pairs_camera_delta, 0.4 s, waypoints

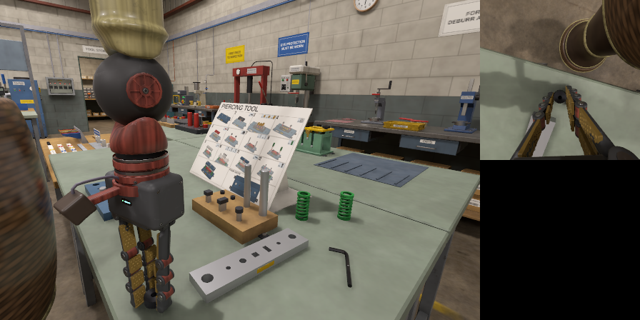R -124 188 347, -2 96 27, -86 -15 49, 25. Base. Camera 1178, 2 -96 -26

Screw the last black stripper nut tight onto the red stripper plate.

position x=-4 y=-28 z=+4 rotation rx=+0.1 ry=+0.5 rz=+0.0 grip=-10 | base forward=+0 left=+0 turn_left=+0.0
